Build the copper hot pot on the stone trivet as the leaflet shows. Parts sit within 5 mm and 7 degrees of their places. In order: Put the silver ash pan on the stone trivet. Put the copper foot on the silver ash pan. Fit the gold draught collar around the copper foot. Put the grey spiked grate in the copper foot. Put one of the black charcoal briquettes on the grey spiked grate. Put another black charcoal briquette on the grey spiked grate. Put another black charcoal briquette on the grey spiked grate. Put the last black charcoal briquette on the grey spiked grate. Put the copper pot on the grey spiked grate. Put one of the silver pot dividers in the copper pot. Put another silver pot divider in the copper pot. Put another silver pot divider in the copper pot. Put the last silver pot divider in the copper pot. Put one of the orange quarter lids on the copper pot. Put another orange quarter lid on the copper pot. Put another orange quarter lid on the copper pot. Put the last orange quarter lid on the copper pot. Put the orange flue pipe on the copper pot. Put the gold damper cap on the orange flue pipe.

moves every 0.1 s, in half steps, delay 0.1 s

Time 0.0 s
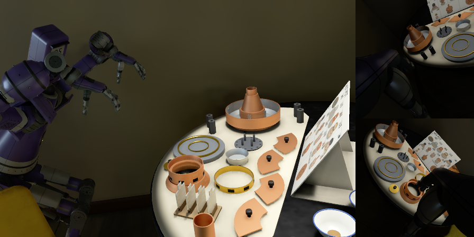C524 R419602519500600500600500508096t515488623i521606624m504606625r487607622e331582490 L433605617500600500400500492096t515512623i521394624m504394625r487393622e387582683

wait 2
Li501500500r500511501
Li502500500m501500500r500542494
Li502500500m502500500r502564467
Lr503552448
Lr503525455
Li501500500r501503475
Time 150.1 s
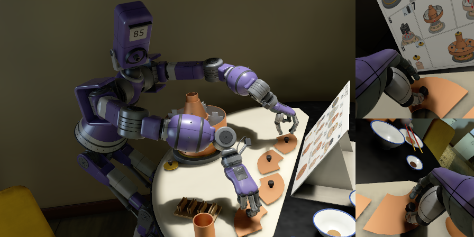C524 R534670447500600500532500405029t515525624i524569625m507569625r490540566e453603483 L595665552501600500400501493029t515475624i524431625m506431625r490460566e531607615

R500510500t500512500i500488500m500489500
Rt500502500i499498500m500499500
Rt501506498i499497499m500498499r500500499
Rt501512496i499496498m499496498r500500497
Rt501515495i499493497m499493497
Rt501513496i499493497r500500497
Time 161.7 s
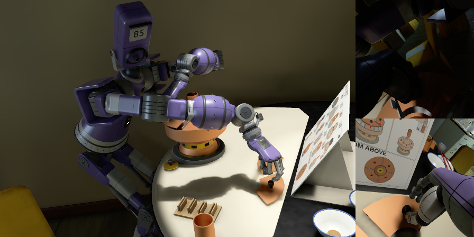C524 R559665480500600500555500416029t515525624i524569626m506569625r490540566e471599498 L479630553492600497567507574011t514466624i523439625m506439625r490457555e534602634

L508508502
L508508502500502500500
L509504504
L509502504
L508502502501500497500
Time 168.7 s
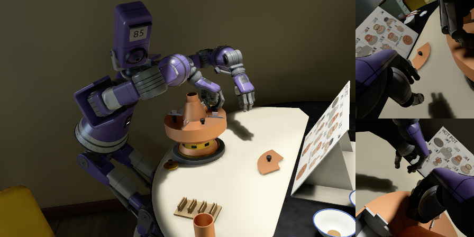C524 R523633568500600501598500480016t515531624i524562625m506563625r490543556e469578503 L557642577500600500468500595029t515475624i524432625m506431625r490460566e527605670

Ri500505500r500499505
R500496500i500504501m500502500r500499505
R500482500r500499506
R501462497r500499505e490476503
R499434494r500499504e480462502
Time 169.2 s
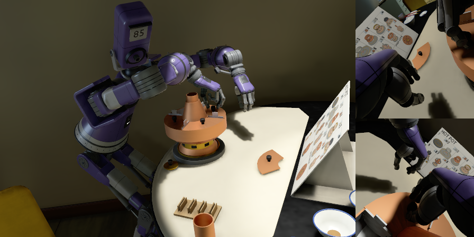C524 R523629568500600501598500480026t515527624i524568626m506568625r490541563e468576503 L557642577500600500468500595029t515475624i524432625m506431625r490460566e527605670

R497412490t500497500i500502500m500502500 L499502498
R495400480t500491500i500508500m500508500r500500501e475474493 L501506486
R495406466t500486500i500513500m500513500r500500501e478490485 L506512469
R491432443500498500500t501483500i500517500m500517500 L513522445
R486464423500496500500t501484500i500516500m500516500 L517530424
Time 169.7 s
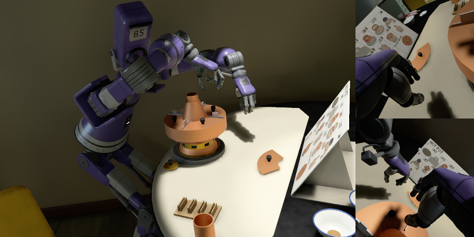C524 R521606560500600501598500481051t515514624i524580626m506580625r490540566e460571499 L558644570500600500468500595029t515475624i524432625m506431625r490460566e530606663

R484496406500496500500t500489500 L517534412e522508421
R482522398498496501500 L517538408e518508414
R482536398498494501500 L519536407
R483538400500494500500 L519538407
R482540398500494500500 L520538406
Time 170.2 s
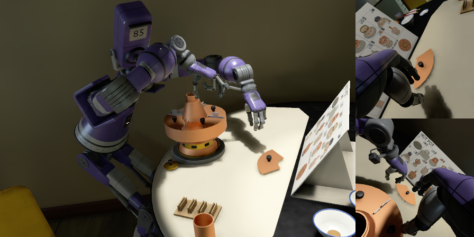C524 R517610533500600500599500485073t515503624i524591626m506591625r490540566e443582482 L563654545500600500468500595029t515475624i524432625m506431625r490460566e534610639

R482540398500494500500e423544461 L519538407499498498500
R482538398500494500500 L518534410
R483538400500494500500 L516532418
R482540398500494500500 L513526438
R482540398498494501500 L510516460
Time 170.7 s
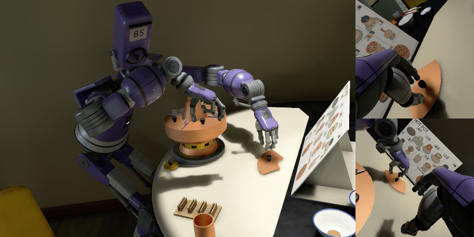C524 R512621505500600501600500491073t515503624i524591626m506591625r490540566e423594474 L568664523500600500468500595029t515475624i524432625m506431625r490460566e530615613

R483538400498494501500 L505506481
R484538401500494500500e448520497 L502502495
R482540398500494500500
R482540398499494498500
R483540400499494498500
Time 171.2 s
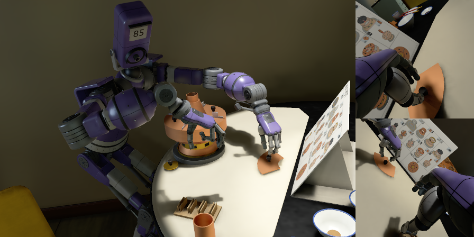C524 R507632477500600501600500497073t515503624i524591626m506591625r490540566e410601473 L568664520500600500468500595029t515475624i524432625m506431625r490460566e529615610

R483538400498494501500
R483538400498494501500
R484538401499494498500
R483540400
R482538402498496501500e522504499
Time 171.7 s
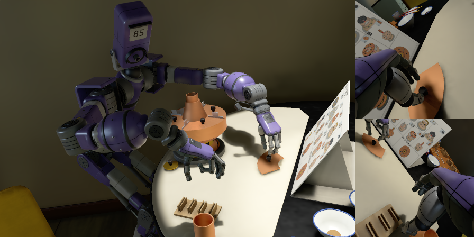C524 R502643449500600501600500502073t515503624i524591626m506591625r490540566e410605472 L568664520500600500468500595029t515475624i524432625m506431625r490460566e529615610

R483538404498494501500
R484534410
R487528432498498501500
R492516454
R496508477
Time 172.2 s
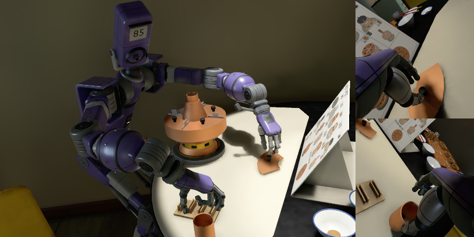C524 R498651428500600501600500506073t515503624i524591626m506591625r490540566e420607473 L568664520500600500468500595029t515475624i524432625m506431625r490460566e529615610

hold
R499500498
hold
L500502500
L500516500
L501528502
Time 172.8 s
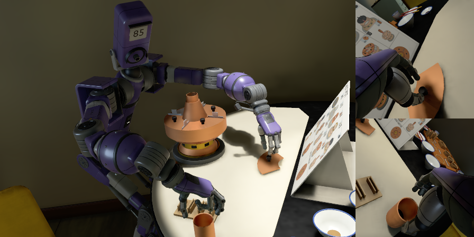C524 R498651427500600500600500506073t515503624i524591626m506591625r490540566e421607473 L568665520500600500468500595029t515475624i524432625m506431625r490460566e529615610

L503534501500502500500
L502532499t500497500i500502500m500502500
L499522498t500491500i500507500m500508500
L500510500t500488500i500511500m500512500
Lt500497499i500501500m500501500
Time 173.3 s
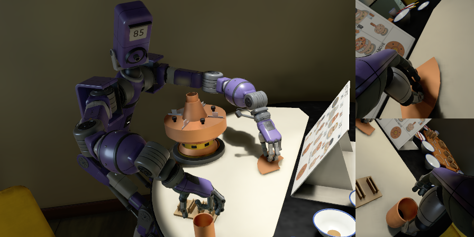C524 R498651427500600500600500506073t515503624i524591626m506591625r490540566e421607473 L568673520500600500469500595015t515468625i524438625m506438625r490460566e528619609

Lt501493498i499502499m500502499r500500498
Lt501488496i499504498m500504497r500500497
hold
Lt500492498r500500497
L500496500i499505499r500500497
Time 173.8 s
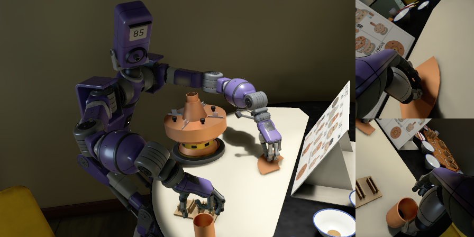C524 R498651427500600500600500506073t515503624i524591626m506591625r490540566e421607473 L569673521500600500468500595012t515466624i524438625m507438625r490460563e528619609

L498482501e506484506
L494464506t501491498i499505499r500500497
L482440517500502500500
L467422528501506502500t501490497m499505498r500499497
L459412537501510502500t501489496i499506498m499506498
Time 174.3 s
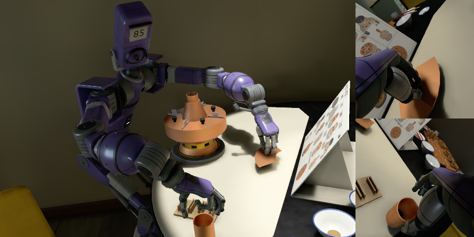C524 R498651427500600500600500506073t515503624i524591626m506591625r490540566e421607473 L565661524500600500470500595012t515466624i524438625m506438625r490459558e531613616

L454414540501512502500t501487496i499507498m499507498r500499498e515454558
L451414544501514502500t501487495i499508497r500499499
L449414545502514503500t501486495m500507497r500499499
L451412544502516503500r500499499
L450412542501516502500
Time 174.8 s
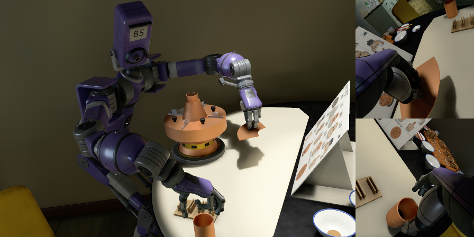C524 R498651427500600500600500506073t515503624i524591626m506591625r490540566e421607473 L551637536499600501482499598011t515465624i524439625m506439625r490458556e534602631

L450416542501516502500
L449418545502518503500e497460531
L446420547502520503500e497460531
L444420548502520503500e493464529
L443422550502522503500
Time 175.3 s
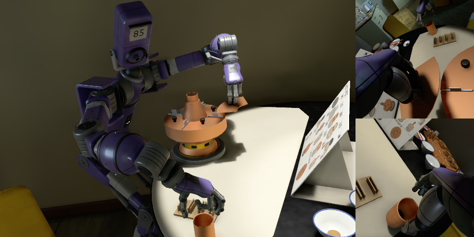C524 R498652427500600500600500506073t515503624i524591626m506591625r490540566e421607473 L539617547498600501497498600011t515465624i524439625m506439625r490457556e533594639

L442422551501522502500
L438432553501522502500
L436446557504524503500
L430466563504526503500e492488539
L424486566502528503500e492496543
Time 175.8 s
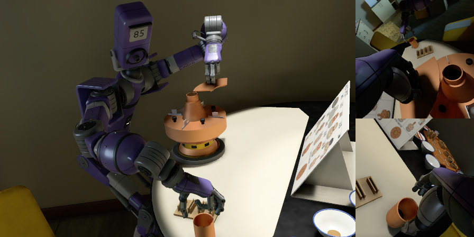C524 R498651427500600500600500506073t515503624i524591626m506591625r490540566e421607473 L520599564498600504521497598011t515465624i524439625m506439625r490457556e531586649

L421496567504526503500
L421502567504524503500
L435516555502520503500
L446536547502516503500
L461564533501512502500e493530541
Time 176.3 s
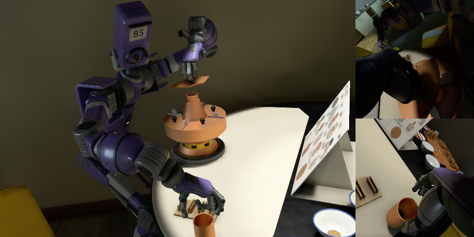C524 R498651427500600500600500506073t515503624i524591626m506591625r490540566e421607473 L502601579498600506539496592011t515465624i524439625m506439625r490457556e529588658

L473588525501508502500
L479596519501506502500
L481592515
L485572513
L491544508
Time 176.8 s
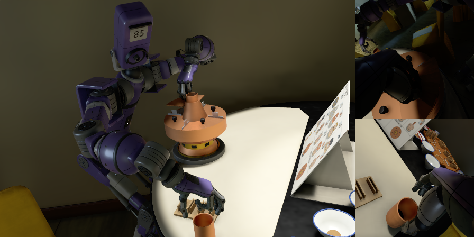C524 R498651427500600500600500506073t515503624i524591626m506591625r490540566e421607473 L495626585498600506544495590011t515465624i524439625m506439625r490457556e527601670

L495520503
L500506500t500491498i499505499m500505499r500499500
Lt501490497i498506498m500505498
Lt501488496i498507498m500506498
Lt501486495i498508498m500507497
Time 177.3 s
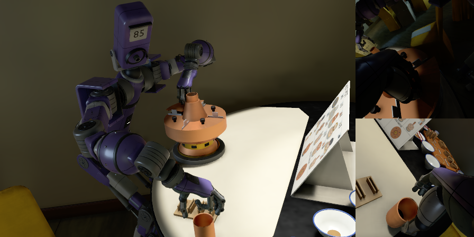C524 R498651427500600500600500506073t515503624i524591626m506591625r490540566e421607473 L494629586498600506544495590012t515466624i523439625m506439625r490457556e527603671

hold
R500508500 L499500498
R502524499499498498500 L502502495i499508497
R503536498 L502506492
R502540499e503510501 L501506490
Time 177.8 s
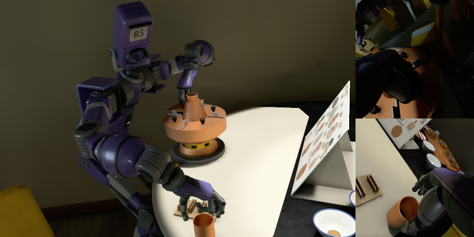C524 R498656427500600500600500507073t515503624i524591626m506591625r490540566e421609473 L494630585497600506544495590011t515466624i524439625m506439625r490456556e527603670

R500532500t500506500i500496500m500494500e500502500 L501506490502498499500
R500516500t500511500i500491500m500489500e502500499 L502508492
R500506500t500512500i500490500m500488500e500504500 L502506492500500500500
Rt500511500i500490500m500488500 L504502491
Rt500505500i500489500m500501500 L502502492
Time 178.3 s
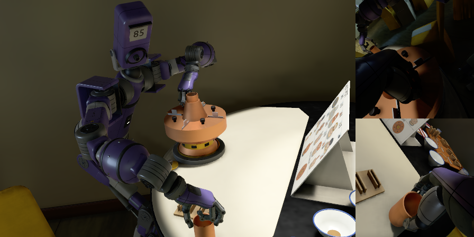C524 R498660427501600500600499507053t515512624i524581626m506580625r490540566e421610473 L495631582498600507543495590011t515466624i524439625m506439625r490456556e528604667

Rt501504500i500500499m500498500r500500499 L502502495497500499500
Rt501511499i499499499m500496499r500500497 L501504497494500497500
Rt502516498i499497499m500492498 L500504500488500495500
R500492500t501515498i499494499r500500497 L499506503489500497500t501493498i499504499m500504499
R500476504t501516498i499491499m500489498r500500497 L498506505t500499500i500500501m500499500
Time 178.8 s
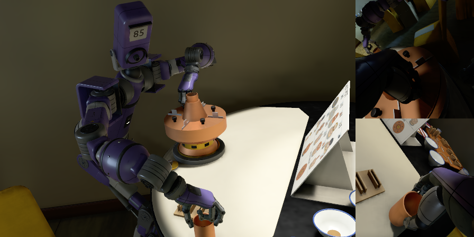C524 R498660427500600500600500507052t515514624i524581625m506581625r490540563e421610473 L495632582500600500543500590012t515466624i524439625m506439625r490456556e527605670

R501454518 Lt500501500i500499500
R501434538500496500500r500500497 L499500503t500501500i500498500m500498500
R501426559500492500500m500490498r500501497 Lt500502500i500498499m500498500
R502432577500486500500 Lt500503500i500497500m500497500
R502442589501482502500t500517498r500501497 Lt500506500i500495500m500494500r500502504
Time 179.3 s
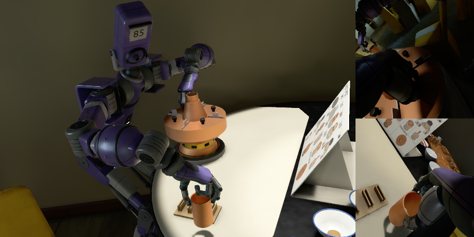C524 R498644440500600499599500513051t515513624i524580625m506580625r490541558e413605472 L495633582500600500543500590018t515469624i524436625m506436625r490456556e526605671

R503448590503482501500 Li500496500m500496500r500503506
R504450592502480499500e478484501 L500492500r500503507
R502450593502478499500r500501499 L500478500r500501505
R502448593502476499500 L505456502r500500504e501474497
R503450590501476502500 L515434506500498500500
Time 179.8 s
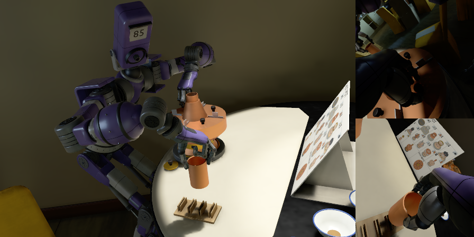C524 R499630465501600499595500532051t515513625i524580625m506580625r490542556e408601473 L496627582500600500543500590026t515474624i524432625m506432625r490460564e527602671

R503450590501476502500 L530432513500492500500t500506500i500495500m500495500r500500502
R504452592503476501500 L551450522500486500500t500511500i500489500m500489500
R505448594502476499500 L569472528500478500500t500516500i500484500m500484500
R504450592500476500500 L577498530500470500500m500488500
R503450590500476500500e531478503 L577512530500468500500
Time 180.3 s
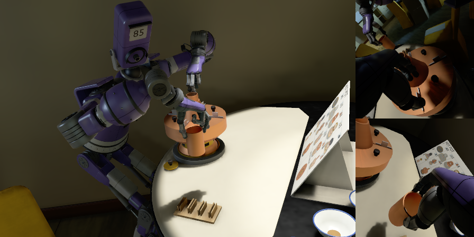C524 R500617488501600499586500551051t515513625i524580625m506580625r490543556e412598473 L508616587500600500530500595052t514486624i524419625m506419625r490460566e524599675

R503450590503474501500e532472505 L577516530500468500500
R501450591503474501500 L574516529501466497500
R502450593500476500500 L574518529501466497500
R504450592500476500500 L571516529500466500500
R503450590501476502500 L569516528500466500500
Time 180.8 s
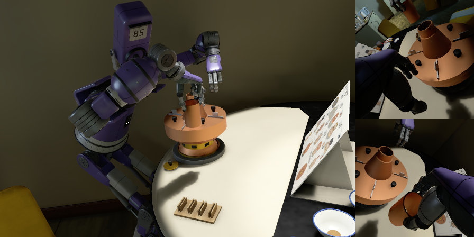C524 R500603514500600499572500570051t515513625i524580625m506580625r490543556e422591474 L529621596500600500499500600060t514491624i524416625m506416625r490460566e518602685

R504448592502478499500e553460521 L570516527502466499500
R503450590502478499500e550458524 L568514526501466497500
R502454593500478500500 L569514528499466498500
R503458595500480500500 L570516530500466500500
R502474598500480500500 L571518529502466499500
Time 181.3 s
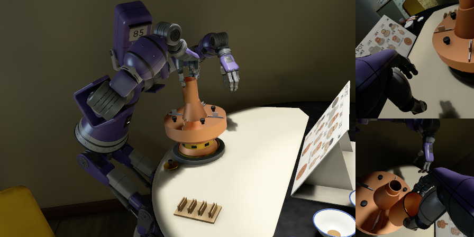C524 R501589542501600499554500584051t515513625i524580625m506580625r490543556e441579482 L550625604499600500464500593060t514491624i524416625m506416625r490460566e514604690

R503500595503482501500e546480529 L573516528501466497500e501498502
R503516579503486501500 L576516529499466498500e500496500
R501520555 L577514530500466500500
R501516530500498500500 L577516530500468500500
R500506509 L576518529501472497500
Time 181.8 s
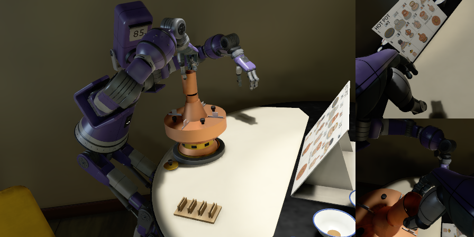C524 R501592560500600499545500590051t515513625i524580625m506580625r490543556e450576488 L571630613499600500436499577060t514491624i524416625m506416625r490460566e515604689

L567516524501478497500
L548510519500488500500
L526506510500496500500
L511502503
hold
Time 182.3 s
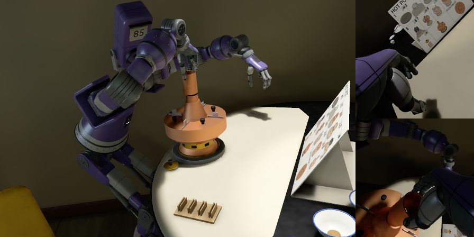C524 R501592560500600500545500590051t515513625i524580625m506580625r490543556e450576488 L583633617499600500428499570060t514491624i524416625m506416625r490460566e517605686

hold
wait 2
R503502501499500498500
R505504502498500497500
R503512501
R500520500
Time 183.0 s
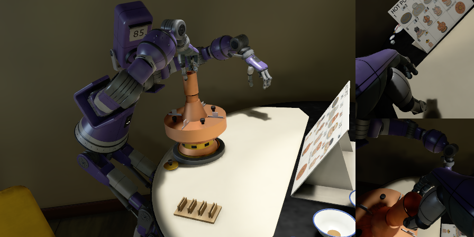C524 R502592561502600499545500590051t515513625i524580625m506580625r490543556e450576488 L583633617500600500428500570060t514491624i524416625m506416625r490460566e517605686

R500526500
R500530500
R500526500
R500518500t500513498i499495500m500493498
R500510500t500504500i500498500m500497500
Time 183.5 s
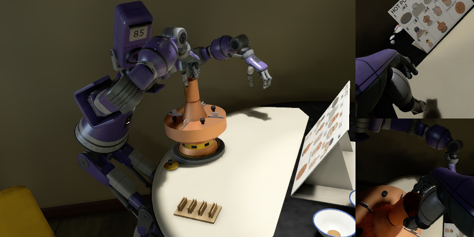C524 R502599561502600499545500589051t515513625i524580625m506580625r490543556e450580486 L583633617500600500428500570060t514491624i524416625m506416625r490460566e517605686

R500506500t500499500i500501500m500501500
Rt500499500i500501500m500501500
Rt500499500i500502500m500502500
Rt500498500i500503500m500502500
Rt500494500i500506500m500506500r500499502
Rt500494500i500506500m500506500r500499505
R500498500r500498506
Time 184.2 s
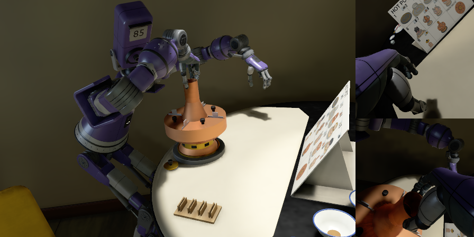C524 R502601561502600499545500590062t515508625i524585625m506585625r490542557e449581486 L583633617500600500428500570060t514491624i524416625m506416625r490460566e517605686

R500482500r500498506
R501466497r500499505
R506450490500504500500r500500504e496474509
R512446480500510500500t500502500i500497500m500497500e494470510
R517458465500520500500t500508500i500491500m500492500e485478502
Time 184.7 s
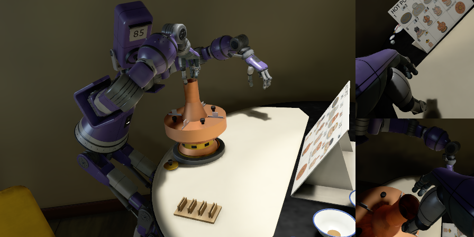C524 R503592559502600499547500588068t515505625i524588625m506588625r490540565e449576488 L583633617500600500428500570060t514491624i524416625m506416625r490460566e517605686

R523480455500530500500t500511500i500487500m500488500
R525500451500536500500t500511500i500488500m500488500
R523520455500538500500t500510500i500489500m500488500
R522540458500538500500t500510500i500495500m500495500
R520558459500536500500t500504500
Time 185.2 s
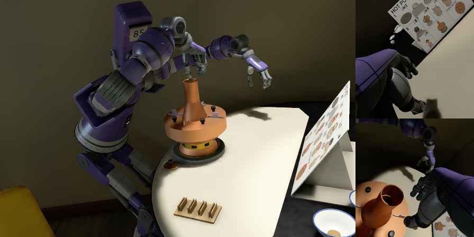C524 R509591547501600499571500570038t515519625i524572625m506572626r490540566e443576484 L583633617500600500428500570060t514491624i524416625m506416625r490460566e517605686

R520564461500536500500t501503499i499497500m500497499
R521566460500536500500t500501500i500498500m500498500e474518482
R520566461500536500500t500503500i500499500m500498500
R520566461500536500500t501509498i500497499m500497499r500500498
R520568461502536499500t500502500i500499500m500499500r500499500
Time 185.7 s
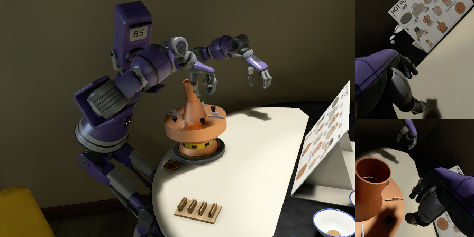C524 R514607537500600499589500545031t515523624i524569625m506569625r490540566e438581481 L583633617500600500428500570060t514491624i524416625m506416625r490460566e517605686

R520566461502536499500t500499500i500501500r500500501
R521570460500536500500i500502501m500501501r500500501
R521572460499536498500i500501500e497518495
R521576460499536498500e500518496
R520578459500534500500
